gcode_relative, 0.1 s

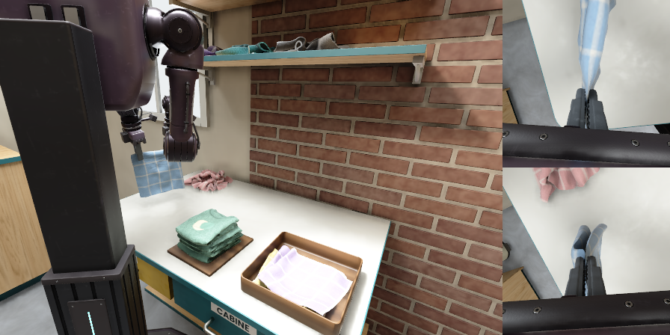R 465 -113 234, 13 5 -99, -83 -54 -14, 3. L 383 14 234, 19 -4 -98, -83 -54 -14, 3. Base. Camera -662 -310 530, 94 -12 -32, -12 -99 1

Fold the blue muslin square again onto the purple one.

T1 G91 G1 X2.4 Y4.3 Z6.9 A0.2 B-0.6 C-2.6 S3.6
T2 G91 G1 X7.6 Y7.6 Z7.9 A0.3 B-0.9 C-2.7 S3.4
